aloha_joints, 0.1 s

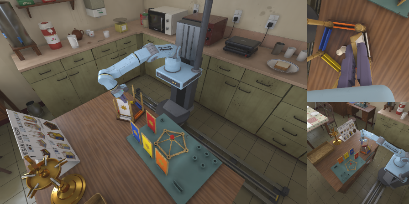R joints -20 66 -41 50 21 117 7, 699 144 197, -25 43 -87, 87 50 0, 4. Torso joints 538. Base. Camera 1033 796 843, -48 -54 -69, -73 69 -3
[-0.341, 1.147, -0.714, 0.876, 0.363, 2.041, 0.123, 0.06, 0.538, 0.000, 0.000, 0.000]

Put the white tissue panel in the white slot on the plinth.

[-0.335, 1.161, -0.708, 0.867, 0.371, 2.037, 0.125, 0.02, 0.538, 0.000, 0.000, 0.000]
